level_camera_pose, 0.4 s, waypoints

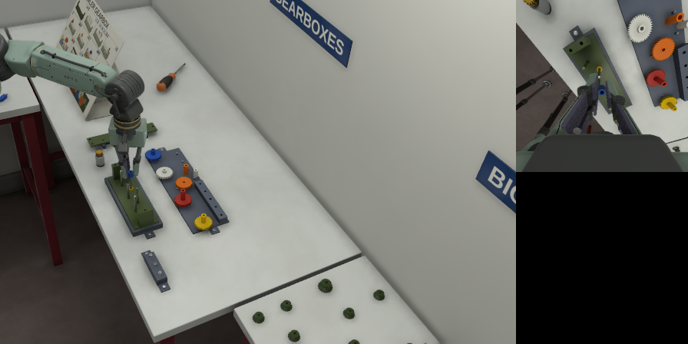R -237 1015 1135, 0 100 1, 100 0 0, 12. Base. Camera 1921, 6 66 75, 100 -9 0
R441754534500600501600500500012 B500500500

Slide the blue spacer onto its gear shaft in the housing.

R439755530500600500600500507009
